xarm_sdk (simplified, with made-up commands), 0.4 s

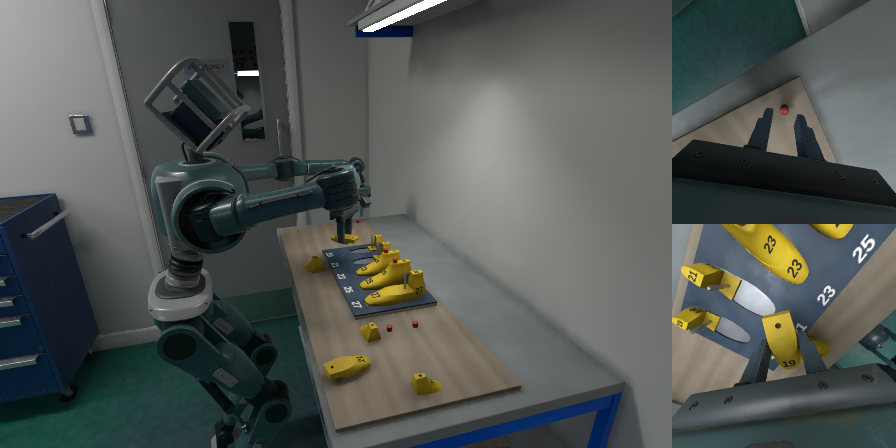R 438 -75 120, -1 1 -100, -74 -67 0, 39. L 631 302 55, 0 0 -100, 70 -71 0, 31. Base. Camera 69 -1115 579, 29 89 -35, 95 -32 -4
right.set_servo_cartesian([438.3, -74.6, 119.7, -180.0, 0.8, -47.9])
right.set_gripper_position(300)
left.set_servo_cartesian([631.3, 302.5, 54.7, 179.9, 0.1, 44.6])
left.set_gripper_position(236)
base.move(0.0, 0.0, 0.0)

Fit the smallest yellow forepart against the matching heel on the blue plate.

right.set_servo_cartesian([513.1, -19.3, 121.3, -179.7, 1.2, -11.4])
right.set_gripper_position(218)
base.move(0.0, -0.1, 0.0)
